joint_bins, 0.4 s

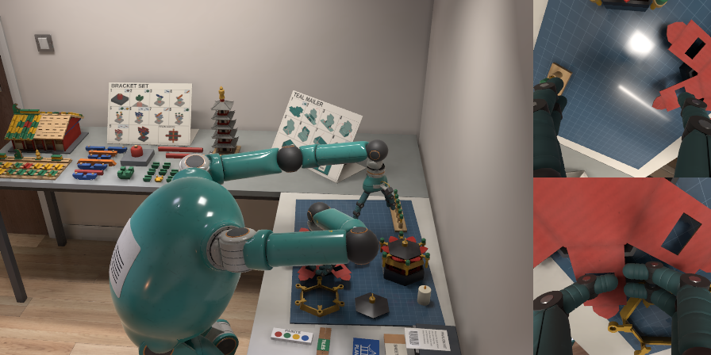R joints 119 64 -91 130 -91 70 -34, 387 -103 792, 1 7 -100, 58 -81 -5, 5, tips 0 -13 130, 12 9 131, -12 9 131. L joints 120 19 -52 39 71 -104 49, 645 -7 900, 1 0 -100, -99 -10 -1, 126, tips 0 75 145, 12 -74 147, -12 -74 147. Torso joints 355. Base. Camera -265 -1457 2008, 29 82 -50, 93 -36 -3

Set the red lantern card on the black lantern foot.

128 128 128 128 128 128 128 0 128 128 128 128 128 128 128 128 128 128 128 129 127 128 127 127 225 128 108 134 128 137 132 128 137 132 128 128 128 128
